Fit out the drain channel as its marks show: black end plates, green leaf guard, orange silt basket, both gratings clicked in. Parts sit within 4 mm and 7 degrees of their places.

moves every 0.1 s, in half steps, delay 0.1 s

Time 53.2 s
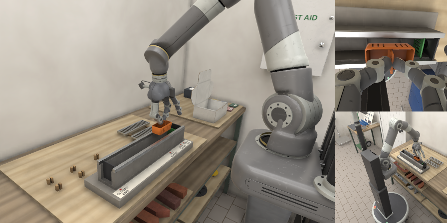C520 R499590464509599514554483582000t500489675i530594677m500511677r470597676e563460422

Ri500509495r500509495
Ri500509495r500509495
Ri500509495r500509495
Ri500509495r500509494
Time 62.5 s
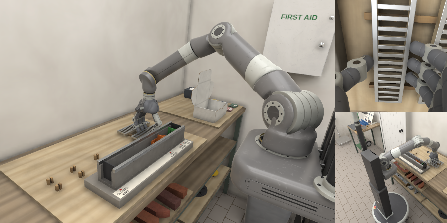C520 R481626513500600500416500555056t500458676i530537678m500537679r470537678e555506472

Rt500512498i500495499m500495499r500495499
R502496499t500520495i500492498m500492498r500492498
R500480500t500522495i500490498m500490498r500491498
R502460496i500489498m500489498r500489498
R510440479t500521495
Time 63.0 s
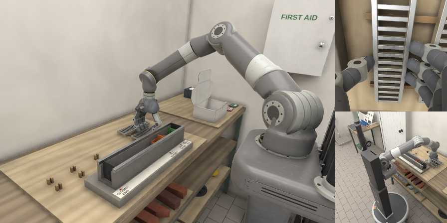C520 R481625513500600500416500555053t500460676i530537678m500537678r470537678e555505471

R519426458e531438474
R527428440
R530436431
R532440427
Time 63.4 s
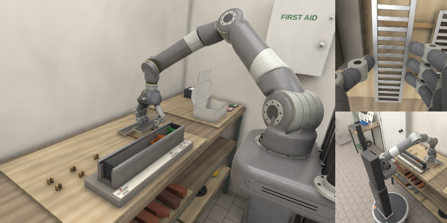C520 R485611505499600500416499555053t500460676i530537678m500537678r470537678e562492465

R531440425
R533448421
R536460417e533448449
R536476415e531454450
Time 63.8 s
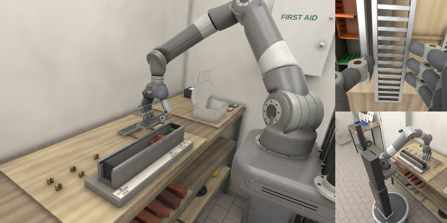C520 R491599490499600501416499555053t500460676i530537678m500537678r470537678e569477453

R537490416e523460453
R530504434e513474467
R520514455e505488482
R510520476e499500498
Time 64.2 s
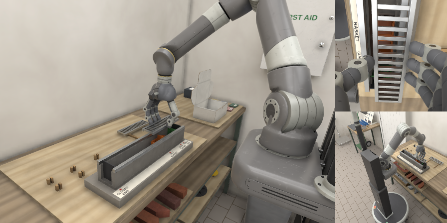C520 R499595472499600501416499555053t500460676i530537678m500537678r470537678e575468443

R503522491
R501514497
R500504500
hold
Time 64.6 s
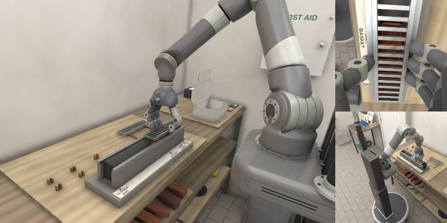C520 R501600467500600500416500555053t500460676i530537678m500537678r470537678e574468443

hold
R500500500500502500500
R502500499
hold
